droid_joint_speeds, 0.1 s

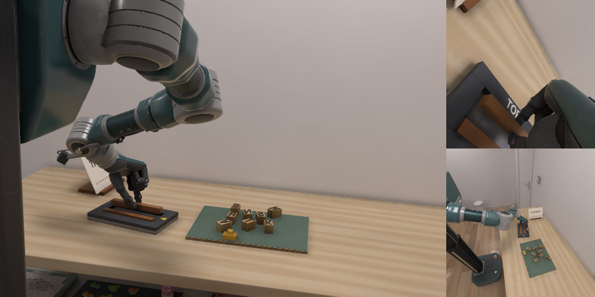R joints 67 4 -106 71 -147 90 -93, 561 17 891, -8 -42 -91, 98 -21 2, 3, tips 15 33 124, 16 58 125, 7 45 63, -10 42 56, -22 42 51. Torso joints 840. Base. Camera -622 -398 1363, 95 16 -25, 18 -98 5

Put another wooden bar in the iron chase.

[-0.04, -0.03, -0.04, -0.04, -0.05, 0.00, 0.05, 1.00, 0.000, 0.000, 0.000, 0.000, 0.000, 0.000, 0.000, 0.000, 0.000, 0.000, 0.000, 0.000, 0.000, 0.000, 0.000, 0.000, 0.000, 0.000, 0.00]
